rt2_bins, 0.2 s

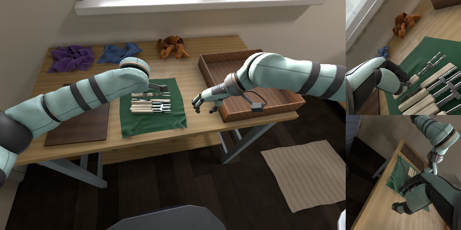R 462 -193 72, 1 3 -100, 26 96 3, 30, tips 12 18 105, 17 60 105, 4 61 105. L 601 -5 35, 1 0 -100, -100 7 -1, 2, tips 13 -32 104, 17 -46 104, 4 -47 105. Base. Camera 202 -17 488, 52 -14 -84, -18 -98 5

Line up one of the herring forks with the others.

0 128 128 128 128 128 128 160 128 128 128 128 128 128 128 128 128 118 130 132 128 130 125 255 128 128 128 128 128 128 128 128 128 128 128 128
